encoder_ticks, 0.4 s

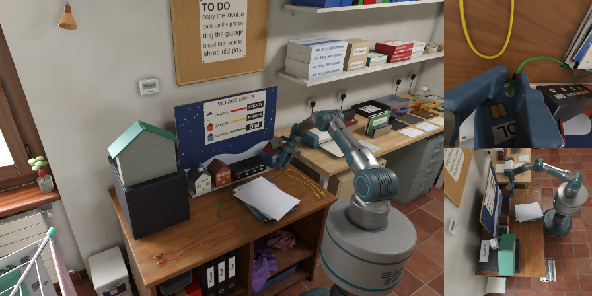R joints 6 70 60 31 63 -35, 717 37 40, -9 46 -88, -17 86 47, 20. Torso joints 191. Base. Camera -703 878 1106, 82 -26 -50, -31 -95 -1
2120,2842,2726,2395,2763,1652,20,191,0,0,2048

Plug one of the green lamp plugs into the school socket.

2117,2843,2729,2397,2759,1652,14,191,0,0,2048
